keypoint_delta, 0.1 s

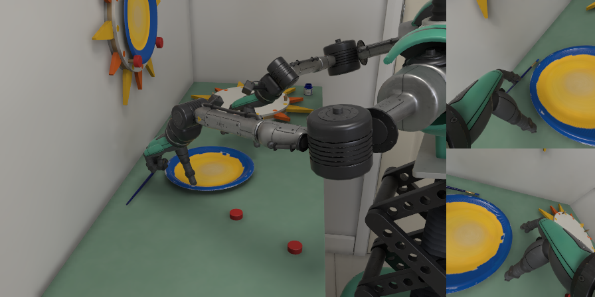R 34 549 1129, -9 99 -8, -70 -1 71, 96, tips 16 -12 123, 23 106 124, 6 106 125, -10 40 66, -22 39 60. L -131 551 943, 8 99 10, 81 0 -59, 96, tips 15 13 123, 24 -106 124, 7 -106 126, -10 -40 66, -21 -39 60. Base. Camera 603, -1 46 89, 100 3 0

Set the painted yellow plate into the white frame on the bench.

R499524502499500499499500499t500500500i500500500m500500500r500500500l500500499 L502524500495500503503499498t500500500m500500500r500500500l500500500 B500500500
